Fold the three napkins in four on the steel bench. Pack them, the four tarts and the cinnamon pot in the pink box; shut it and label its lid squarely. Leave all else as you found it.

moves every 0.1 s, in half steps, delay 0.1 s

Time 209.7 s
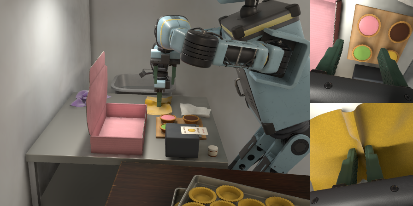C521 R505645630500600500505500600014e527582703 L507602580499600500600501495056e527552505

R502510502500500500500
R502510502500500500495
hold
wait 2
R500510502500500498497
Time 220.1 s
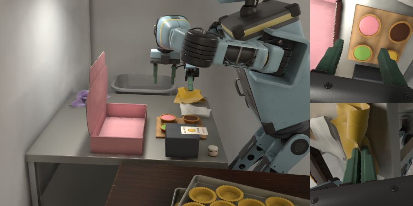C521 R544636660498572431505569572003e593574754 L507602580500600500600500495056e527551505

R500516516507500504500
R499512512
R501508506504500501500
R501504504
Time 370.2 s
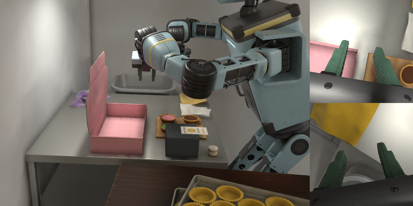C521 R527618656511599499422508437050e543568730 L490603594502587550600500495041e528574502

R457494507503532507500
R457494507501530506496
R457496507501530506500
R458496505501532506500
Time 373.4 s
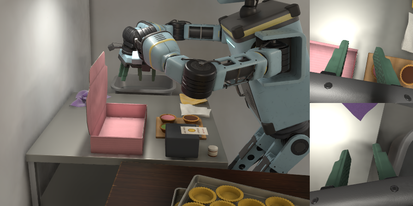C521 R458623658476597509469484594036e527570706 L490603594502587550600500495041e528574502

R480510496497518505497
R483508494497516503500
R486506497499512504500
R491504496500508502500
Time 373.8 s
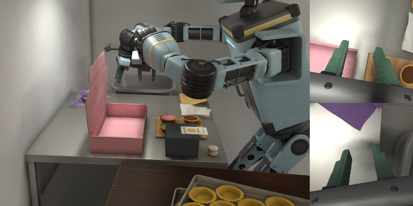C521 R454625657474596510482485597033e526571703 L490603594502587550600500495041e528574502

R497502497500506502500
hold
R500500502
hold
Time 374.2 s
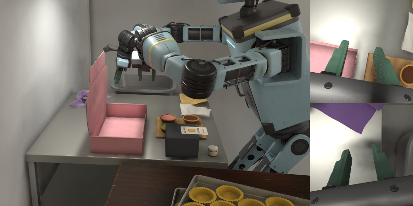C521 R453625657473596511487485598033e525572702 L490603594502587550600500495041e528574502

hold
R496504499498508502500
R490508498497518503500e498498491
R486512497497526505500
R484514497494530507500
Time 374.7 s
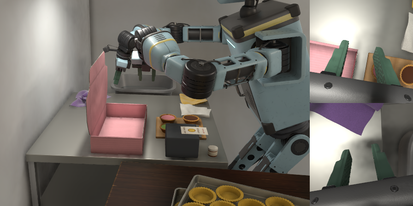C521 R452626657473595512493486599033e525572701 L490603594502587550600500495041e528574502

R482518496494532509500
R482520496494534509500
R482522496494536509500
R480520496494536509500
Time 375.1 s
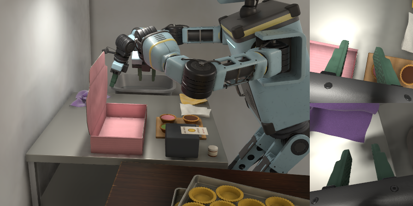C521 R448630656470594515521491597033e523575695 L490603594502587550600500495041e528574502

R482522496494532509500
R484524497494530507500
R486522497494528507500
R486520497495522505500
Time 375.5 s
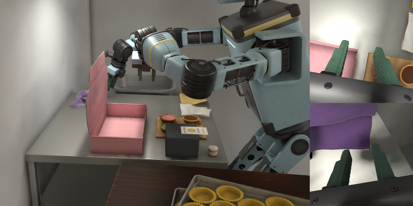C521 R444635655469593518542496591033e523578691 L490603594502587550600500495041e528574502

R488522497497516503500
R492520500499510504500
R496520501500504502500
R496522499
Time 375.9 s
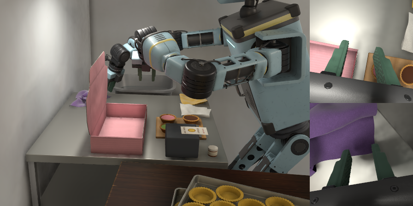C521 R442639655469593520554499584033e522580687 L490603594502587550600500495041e528574502

R496522499e500504492
R498520502
R498514500
R500512500
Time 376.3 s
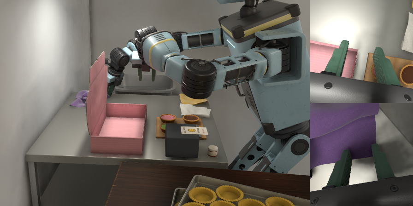C521 R441644655469593520554500584033e522582685 L490603594502587550600500495041e528574502

R500508500500500500497
hold
hold
hold
hold
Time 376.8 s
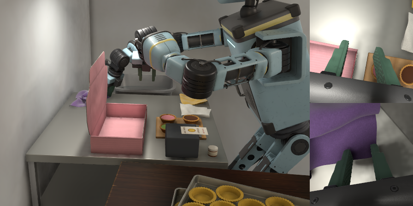C521 R441644655468593520554500584030e522582685 L490603594502587550600500495041e528574502

R500508500500500498497
hold
hold
hold
R502508502500500500495
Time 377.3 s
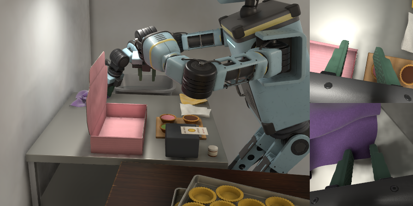C521 R441644655468593520554500584027e522582685 L490603594502587550600500495041e528574502

hold
hold
hold
R502508502500500498496
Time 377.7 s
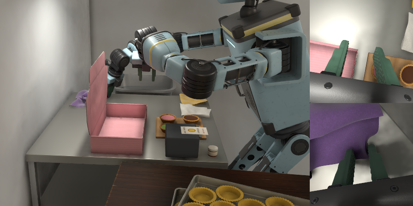C521 R441644655468593520554501584023e522582685 L490603593502587550600500495041e528574502

hold
hold
hold
R500508500500500498495
hold
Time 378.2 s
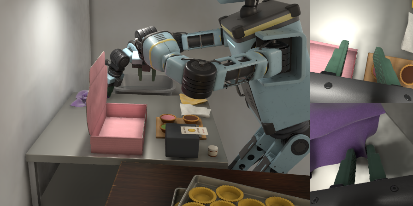C521 R441644655468593520554500584019e522582685 L490603594502587550600500495041e528574502

hold
hold
R502508502500500500496
hold
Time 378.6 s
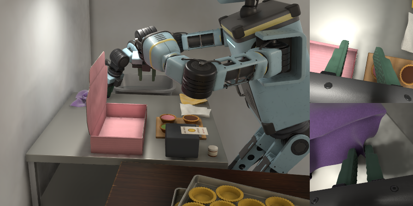C521 R441644655468593520554500584011e522582685 L490603593502587550600500495041e528574502

hold
hold
R500508502500500498497
hold
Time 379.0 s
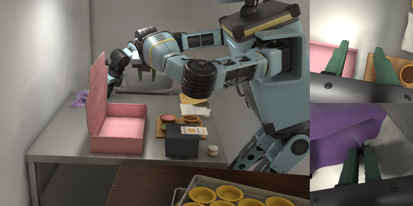C521 R441644655468593520554501584005e522582686 L490603594502587550600500495041e528574502

R502508500500500498504
hold
R500508502500500500497
hold
